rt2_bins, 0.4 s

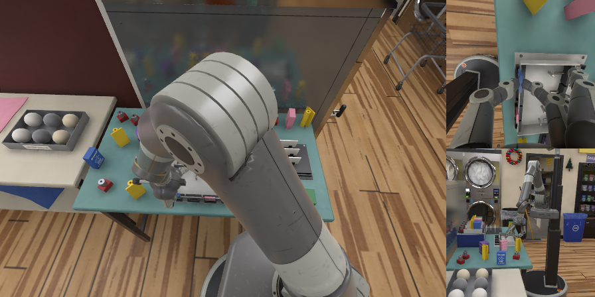R 262 438 936, 11 3 -99, 97 22 12, 0, tips 0 -13 175, 30 101 174, 0 10 177, -30 98 176. Base. Head 15 56. Camera 8 176 1704, 54 15 -83, 27 -96 0

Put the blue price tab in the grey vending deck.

0 128 129 120 128 128 128 255 128 128 128 128 128 128 128 128 128 128 128 128 128 128 128 128 128
